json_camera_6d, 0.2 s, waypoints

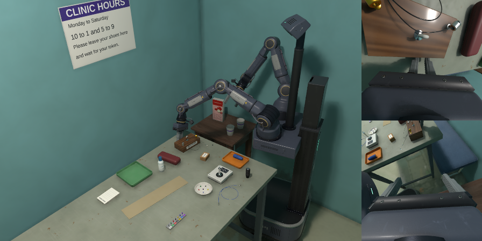R 372 -126 2237, -53 85 -8, -53 -25 81, 110. L -10 135 2087, -10 97 20, -66 9 -75, 16. Base. Camera 1994, -7 -86 -50
{"right": {"position": [0.372, -0.126, 2.237], "rotation": [-0.667, -0.472, -0.576, -0.527, -0.248, 0.813], "gripper": 0.110}, "left": {"position": [-0.010, 0.135, 2.087], "rotation": [0.747, 0.205, -0.632, -0.657, 0.089, -0.748], "gripper": 0.016}, "base": [0.000, 0.000, 0.000]}

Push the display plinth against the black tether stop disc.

{"right": {"position": [0.372, -0.127, 2.237], "rotation": [-0.667, -0.472, -0.577, -0.527, -0.249, 0.813], "gripper": 0.110}, "left": {"position": [-0.010, 0.134, 2.087], "rotation": [0.747, 0.204, -0.633, -0.658, 0.088, -0.748], "gripper": 0.016}, "base": [0.000, 0.000, 0.000]}
